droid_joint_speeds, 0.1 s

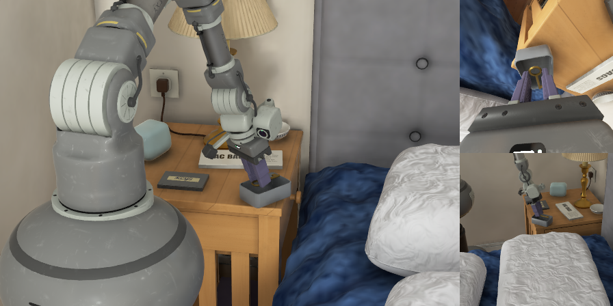R joints 8 58 -11 108 3 -3 27, 515 -183 678, 25 -23 -94, 67 75 0, 25. Torso joints 53. Camera -1023 -426 1452, 89 18 -42, 19 -98 -1

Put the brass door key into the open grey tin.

[0.00, 0.15, 0.01, -0.08, 0.02, -0.06, 0.01, 1.00, 0.000]
